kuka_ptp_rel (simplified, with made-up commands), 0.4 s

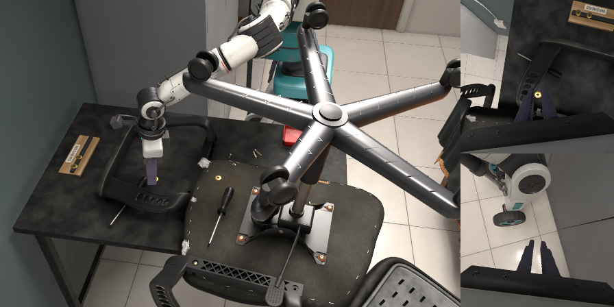R joints -6 60 -82 79 -62 -9 -103, 88 -364 449, 16 24 -96, 94 -34 8, 18. L joints 6 109 -41 78 120 -57 -5, 311 688 860, 9 3 -100, 39 -92 0, 18. Torso joints 332. Base. Camera -58 1500 1845, 13 -69 -72, -98 -20 2

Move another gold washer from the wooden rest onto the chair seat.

R: PTP_REL {A1 -0.56, A2 0.05, A3 0.66, A4 -0.07, A5 -0.81, A6 0.16, A7 0.52}
L: PTP_REL {A1 -0.16, A2 -0.13, A3 0.35, A4 0.07, A5 -0.25, A6 -0.06, A7 0.30}
L: GRIP(15.8)
SET_base({forward 0.0, left 0.0, turn_left 1.50})
